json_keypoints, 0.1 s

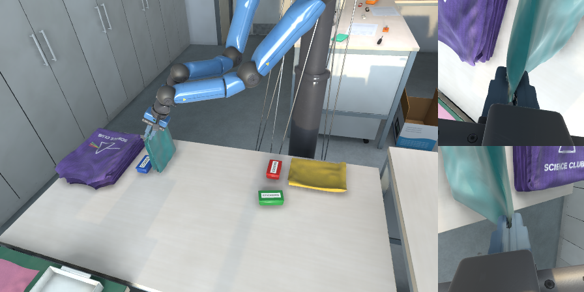R 631 -106 1037, 43 -30 -85, 70 -48 53, 4. L 724 5 1015, 43 -30 -85, -70 49 -53, 13. Base. Camera 823 1028 1713, -29 -72 -63, -90 43 -8
{"right": {"points": [579.0, -69.5, 1139.0, 622.9, -100.2, 1030.9, 639.5, -111.7, 1043.6]}, "left": {"points": [671.9, 41.6, 1117.2, 712.3, 13.0, 1006.7, 735.0, -2.8, 1023.9]}, "base": [0.0, 0.0, 0.000]}

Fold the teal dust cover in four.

{"right": {"points": [568.4, -62.5, 1128.1, 613.8, -94.1, 1021.1, 627.7, -103.7, 1031.7]}, "left": {"points": [661.7, 48.5, 1106.5, 704.2, 18.6, 997.5, 723.0, 5.5, 1011.8]}, "base": [0.0, -0.1, 0.000]}
